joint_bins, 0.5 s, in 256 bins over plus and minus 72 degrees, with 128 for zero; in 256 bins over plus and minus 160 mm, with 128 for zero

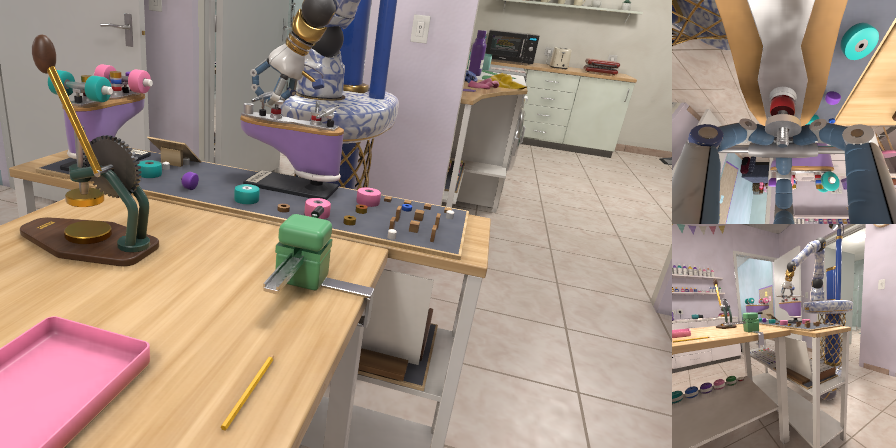R joints -62 32 -56 118 -3 48 40, 441 -4 996, 1 -47 -88, 88 -42 23, 21, tips 0 -20 130, 16 9 131, -15 9 132. Torso joints 571. Base. Camera 1644 563 1246, -88 -26 -39, -32 94 10

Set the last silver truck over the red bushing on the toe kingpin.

131 128 131 130 130 123 124 12 128 128 128 128 128 128 128 128 128 128 128 128 128
